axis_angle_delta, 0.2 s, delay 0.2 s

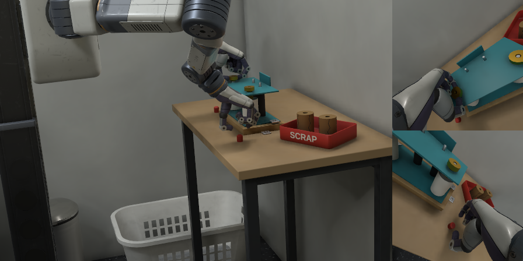R 482 -149 31, 0 0 -100, 100 -2 0, 22, tips 16 21 106, 17 73 108, 7 43 74, -10 40 66, -22 39 59. L 545 106 115, -1 1 -100, -100 -6 1, 12, tips 17 -28 106, 18 -65 107, 6 -44 64, -10 -42 57, -21 -40 52. Base. Camera -4 -1795 540, 21 94 -28, 97 -24 -8

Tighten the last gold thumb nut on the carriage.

right position: 0.0 0.0 0.0; thumb: 0.0 0.0 0.0; middle: 0.0 0.0 0.0; ring: 0.0 0.0 -0.1; little: 0.0 0.0 -0.1
left position: 0.1 -0.1 0.0; rotation: -0.01 0.00 -1.00 43.8; gripper: 0.0; thumb: 0.1 -0.8 -0.3; index: 0.1 1.0 -0.4; middle: 0.0 -0.1 -0.2; ring: 0.0 -0.1 -0.1; little: 0.0 -0.2 -0.1
base: 0.0 0.0 0.0
